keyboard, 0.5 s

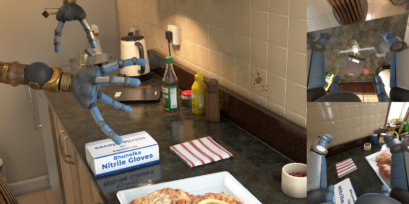R -84 419 1218, 96 25 -7, -24 74 -62, 195, tips 0 -109 179, 110 0 179, 0 138 161, -138 0 161. L -376 411 1943, 2 100 -9, -84 6 53, 195, tips 0 110 179, 110 0 179, 0 -110 179, -110 0 179. Camera 674, -2 34 94, 100 6 0

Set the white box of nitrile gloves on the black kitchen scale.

R> a39 f57 w62 k8 q18 j22 L> a12 w10
